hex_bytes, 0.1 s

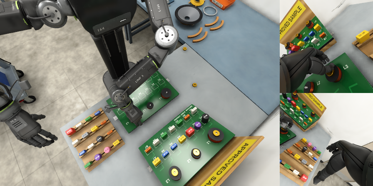R -338 459 42, 0 100 0, 60 0 -80, 81, tips 13 -10 103, 18 89 104, 3 90 105, -11 90 102, -24 88 86. L -43 661 101, 0 100 0, -69 0 72, 15, tips 27 -36 101, 20 -63 106, 5 -64 105, -9 -34 56, -18 -33 50. Base. Camera 702, -2 94 35, 100 2 0

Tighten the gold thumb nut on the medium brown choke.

8057EA7F87F98028010008008008008008008008008008008008008008008008007F980E7F78078038002F67F38007FF8008008008008008008008008008008008007F9800800
